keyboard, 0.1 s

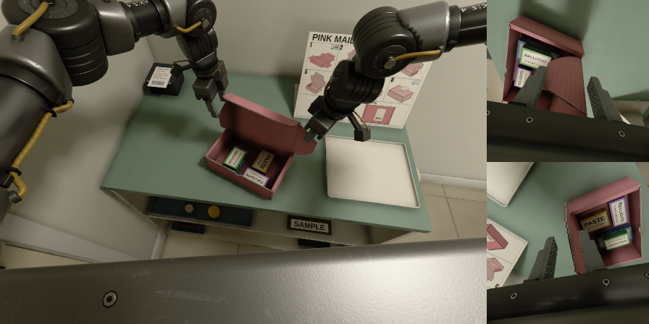R 188 510 378, -11 98 16, -66 5 -75, 32. L -73 531 497, 15 99 -3, 33 -3 94, 58. Base. Camera 730, 0 87 49, 100 0 0

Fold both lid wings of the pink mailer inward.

R> f7 x32
